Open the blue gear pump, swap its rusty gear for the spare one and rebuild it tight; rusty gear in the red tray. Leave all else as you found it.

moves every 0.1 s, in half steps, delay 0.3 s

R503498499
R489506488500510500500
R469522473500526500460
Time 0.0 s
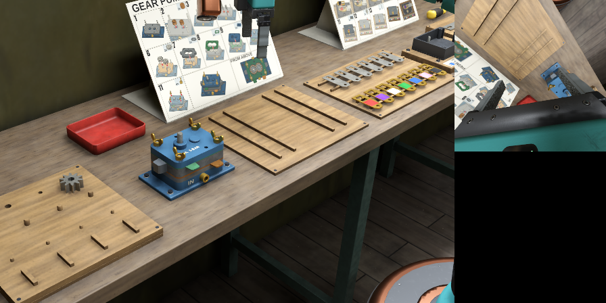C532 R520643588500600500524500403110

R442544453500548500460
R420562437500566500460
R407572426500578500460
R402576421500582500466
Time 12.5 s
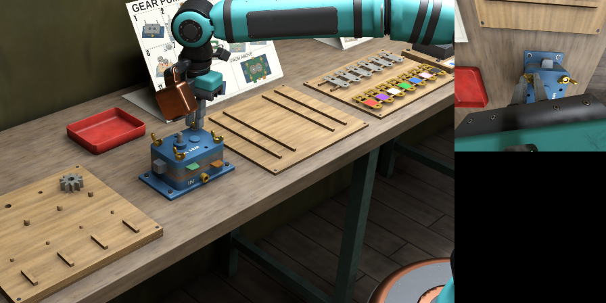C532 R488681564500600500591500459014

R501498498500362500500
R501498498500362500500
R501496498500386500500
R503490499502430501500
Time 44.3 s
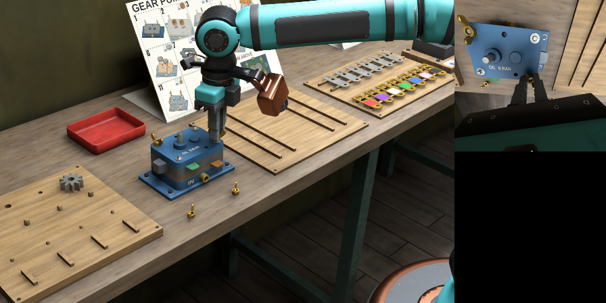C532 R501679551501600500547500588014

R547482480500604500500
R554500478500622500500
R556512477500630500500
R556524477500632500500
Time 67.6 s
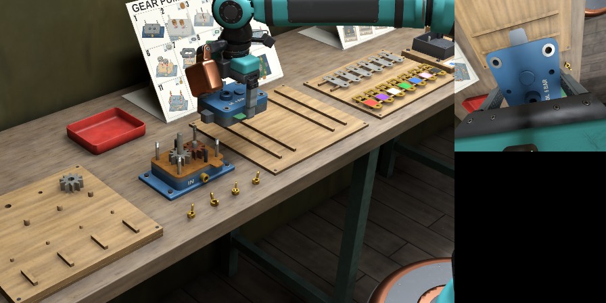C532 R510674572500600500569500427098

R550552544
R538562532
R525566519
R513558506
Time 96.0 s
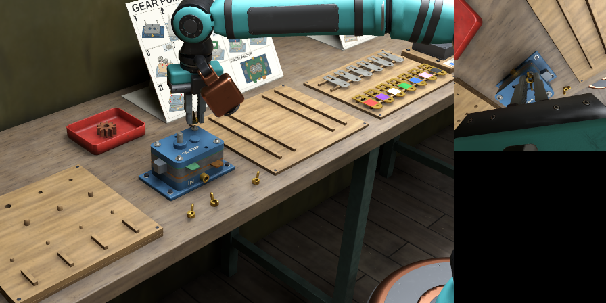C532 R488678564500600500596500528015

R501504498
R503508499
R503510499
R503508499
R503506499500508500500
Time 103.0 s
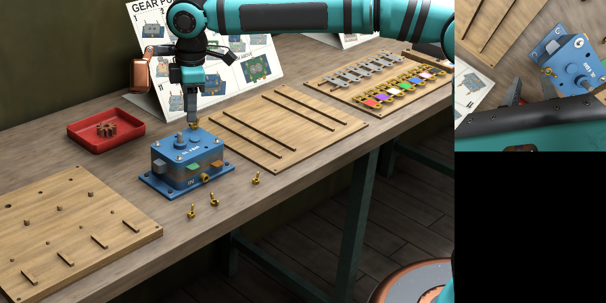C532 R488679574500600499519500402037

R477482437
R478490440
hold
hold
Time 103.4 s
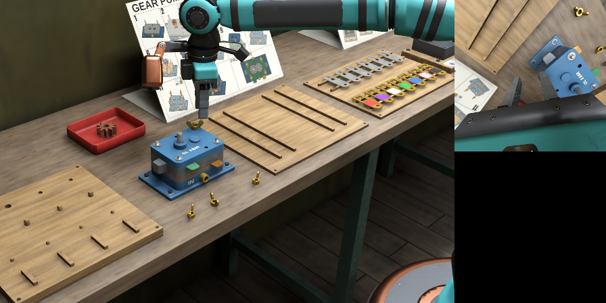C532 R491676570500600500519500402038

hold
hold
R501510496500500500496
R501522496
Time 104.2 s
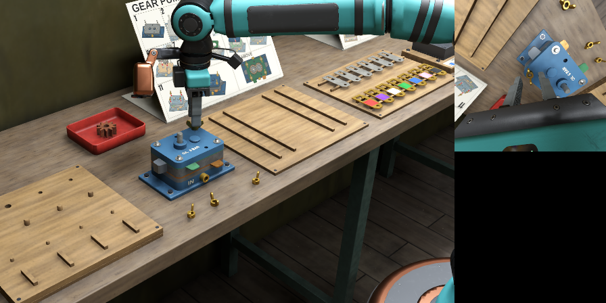C532 R488678564500600500519500402034

hold
hold
R503498499500500500466
hold
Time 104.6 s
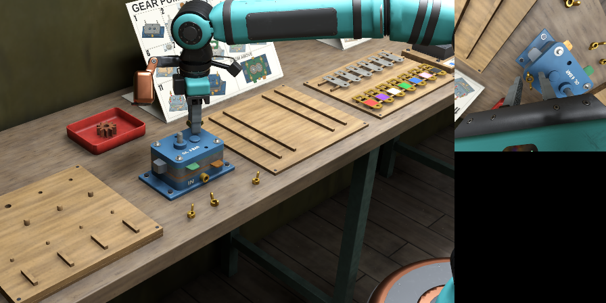C532 R488682564500600500519500402034

hold
hold
hold
hold
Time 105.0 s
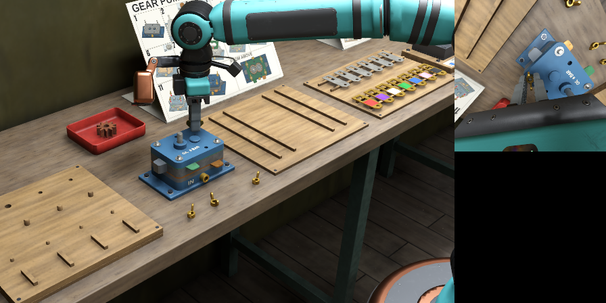C532 R488682564500600500519500402015

R503498497500524500500
R503498497500566500500
R503498497500604500500
R503496497500626500500
R503496497500634500500
R503496497500636500500
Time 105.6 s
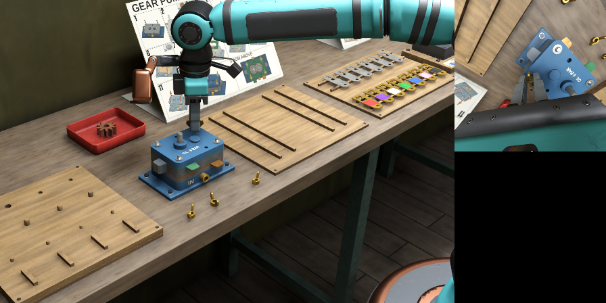C532 R488682564500600500506500400015

R503496497500636500500
R503496497500636500500
R501496496500636500500
R501496496500636500500
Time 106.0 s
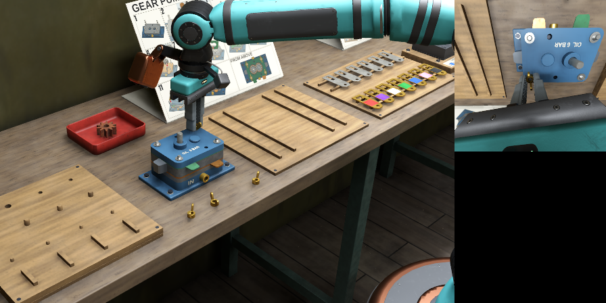C532 R488682564500600500436500423015

R501496498500626500500
R501496498500606500500
R501496498500588500500
R503496499500578500500
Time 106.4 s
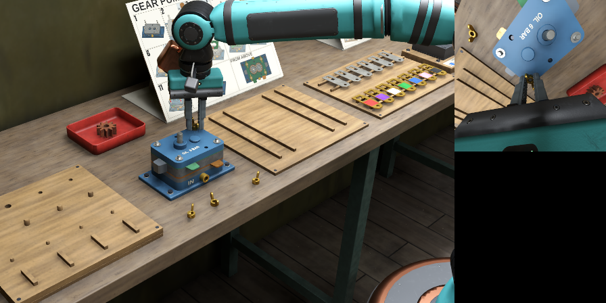C532 R488682564500600500400500491015

R503496499500562500500
R503496499501540498500
hold
hold
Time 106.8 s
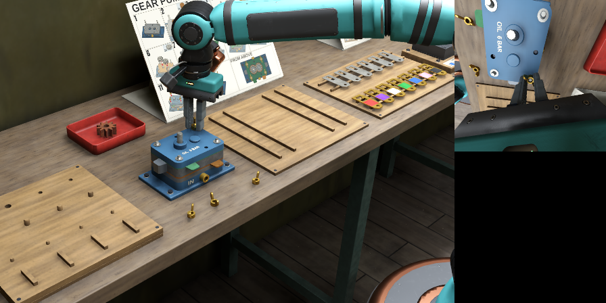C532 R488682564499600500411499545015

hold
hold
R503496499500504500521
hold
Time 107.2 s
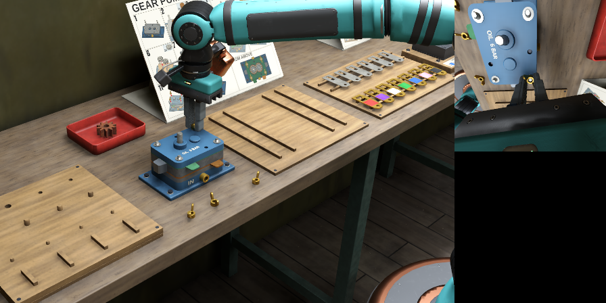C532 R488682564500600500419500558015

hold
hold
R502486494500496500500
R501462490500484500500
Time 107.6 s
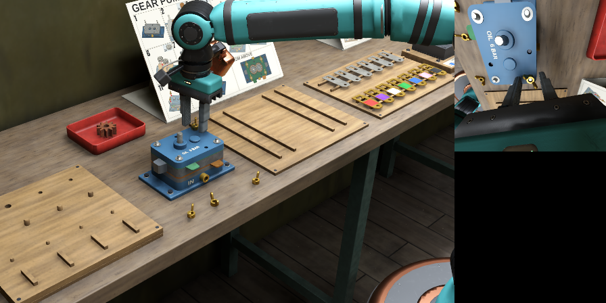C532 R488682564500600500420500560036

R502448475500454500500
R502450456500416500500
R503464440500386500500
R503478434500370500500
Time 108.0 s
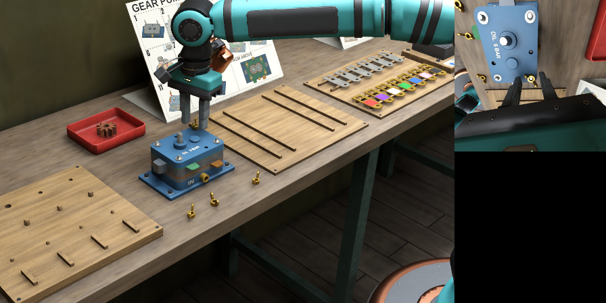C532 R488679563500600500417500555036

R502488431500366500497
R502494431500364500500
R503498429500364500500
R505502430498364499500
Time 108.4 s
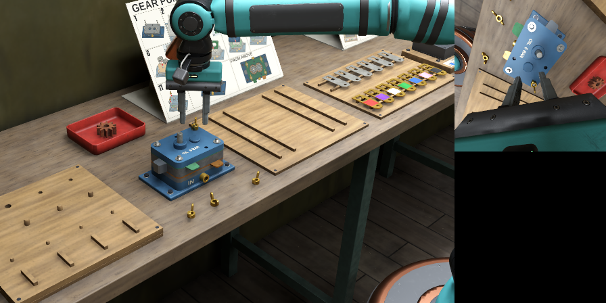C532 R488673554500600500400500493036

R505504430497364501500
R502506431497364501500
R502508431499364502500
R502510431500364500500
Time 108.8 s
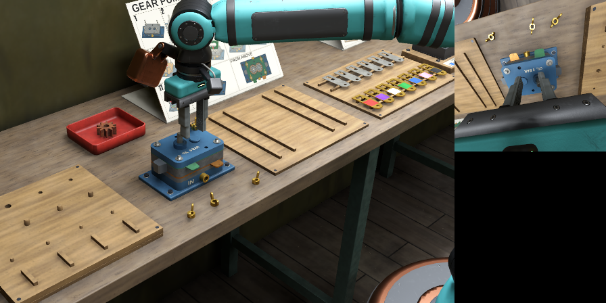C532 R489673542501600501436501423033

R502514431500364500500
R502516431498364499500
R502518431498364499500
R502522431498364499500
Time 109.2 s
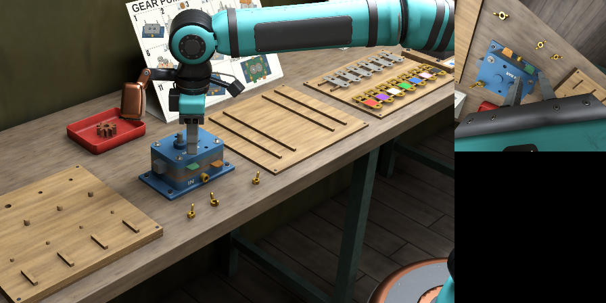C532 R489675530500600501511501401033

R503536434498370499500
R503556440498380499500
R503572453498408499500
R503576472500446500500
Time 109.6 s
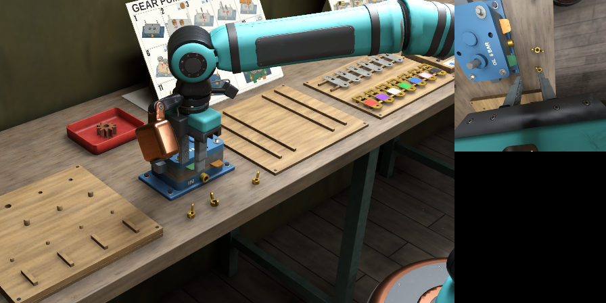C532 R489679519500600501579500439033

R502564488
hold
R502514501
hold
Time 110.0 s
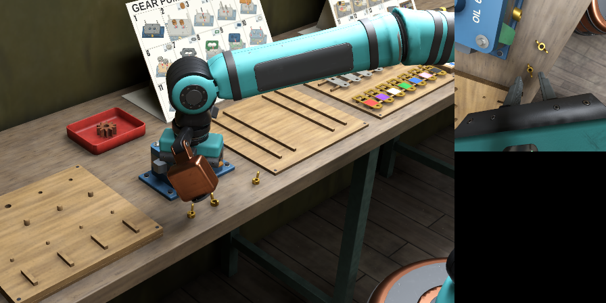C532 R489691511500600500599500484033

hold
hold
hold
hold
hold
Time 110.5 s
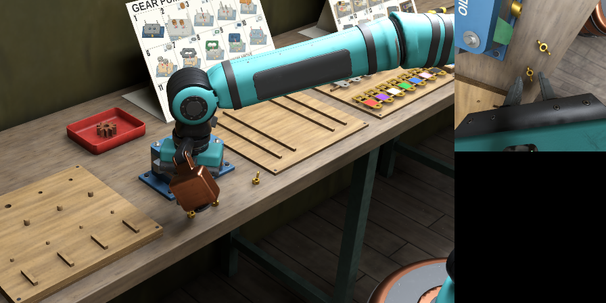C532 R489694511500600500599500485033

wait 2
R501512503500498500500
R501526503500496500500
R501538503
R502538501
R502526501
R502512501500500500467
R502502501
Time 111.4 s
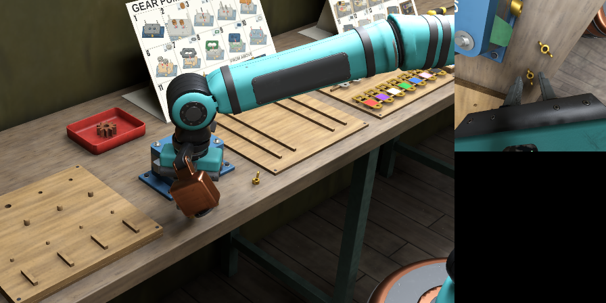C532 R489698512500600500599500486033

hold
hold
R503494499
R502476501
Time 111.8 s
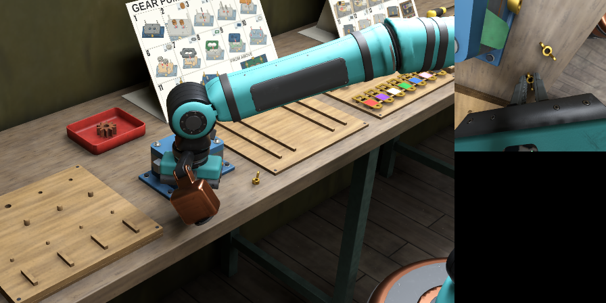C532 R489702512500600500599500487015

R501450503499498502500
R499418508500492500500
R495398520500484500500
R488392540500468500500
R481402561500452500500
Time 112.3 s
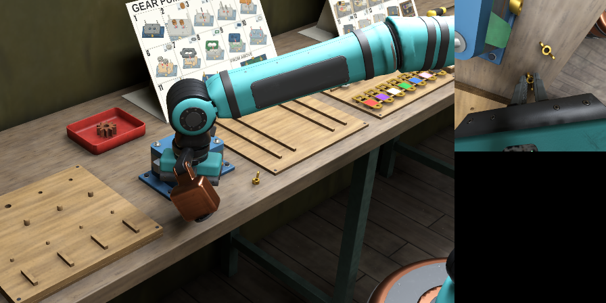C532 R489699512500600500599500487015

R474422582500436500500
R471448593500426500500
R474482584500434500500
R483508564502450501500
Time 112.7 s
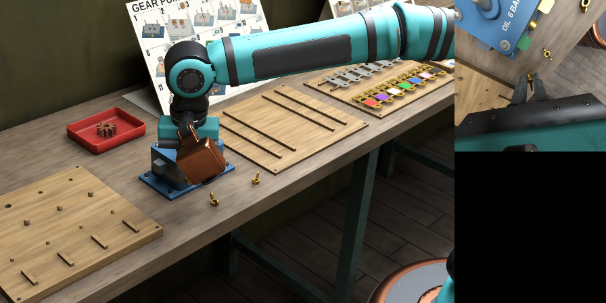C532 R487680519500600500600500508015

R492514535502472501500
R497510516
hold
hold
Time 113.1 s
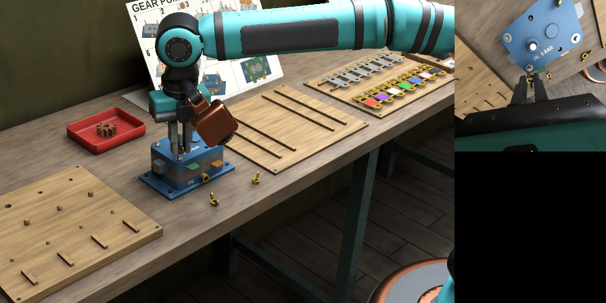C532 R482677532500600499590500543015

hold
hold
R503500499
R503504499
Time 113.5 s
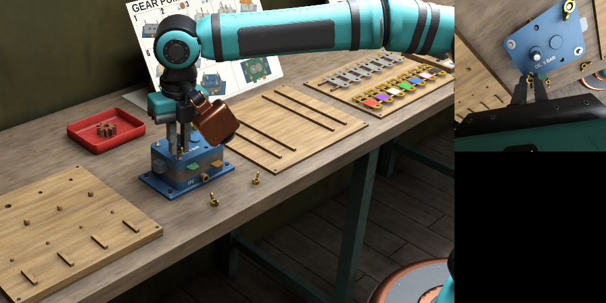C532 R482678534500600500589500545015

R503508499
R503510499
R503508499
R503506499500508500500
R503502499500546500500
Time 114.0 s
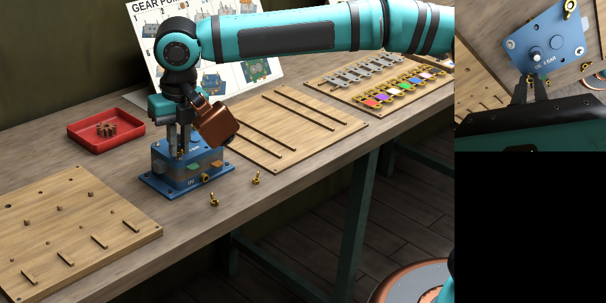C532 R482680534500600500589500545015

R503500499500590500500
R503500499500622500500
R503500499500636500500
R503500499500642500500
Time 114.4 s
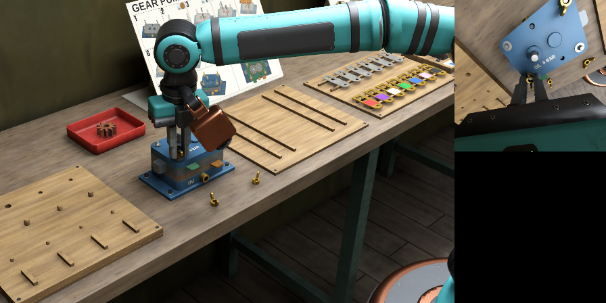C532 R482680533500600500595500532015

R503500499500642500500
R503500499500642500500
R500500500500634500500
R500496500500596500500
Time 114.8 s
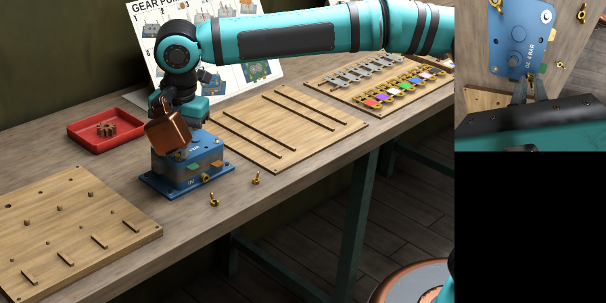C532 R482680533500600500585500447015

R500492500500552500500
R500490500
hold
hold
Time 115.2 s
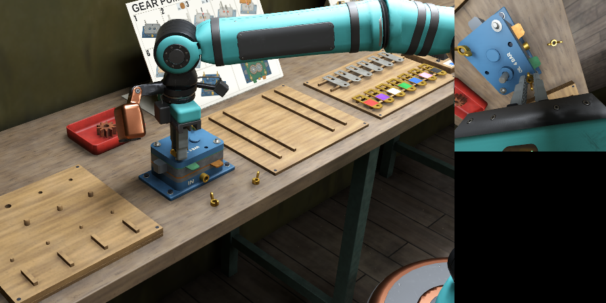C532 R482681533500600500539500408015

hold
R500486500499500502523
R501482498
R504482493
R511490487
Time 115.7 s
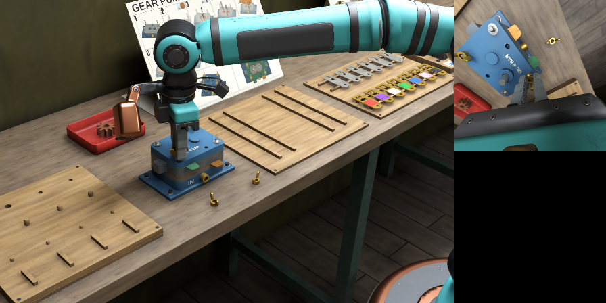C532 R482681533501600500537500407015

R530496487
R546498488
R547496480
R534496467
